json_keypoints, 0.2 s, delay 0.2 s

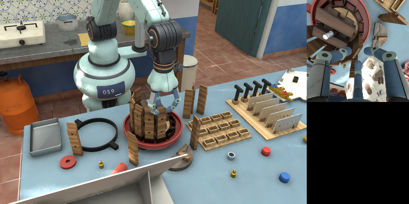R 531 81 188, -2 0 -100, 100 -1 -2, 32, tips 0 -25 146, 21 12 146, -21 12 146. Base. Camera 1129 -180 687, -75 29 -59, 36 93 1
{"arm": {"points": [533.9, 81.1, 307.5, 504.7, 81.5, 188.2, 557.1, 81.2, 186.9], "thumb": [0.0, -24.5, 146.3], "index": [20.8, 12.0, 146.3], "middle": [-20.7, 12.4, 146.3]}, "base": [0.0, 0.0, 0.000]}

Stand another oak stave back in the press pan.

{"arm": {"points": [514.7, -16.1, 325.2, 485.6, -9.7, 206.1, 537.2, -19.7, 204.5], "thumb": [0.0, -24.4, 146.3], "index": [21.2, 12.0, 146.2], "middle": [-21.7, 12.4, 146.3]}, "base": [0.1, 0.0, 0.000]}
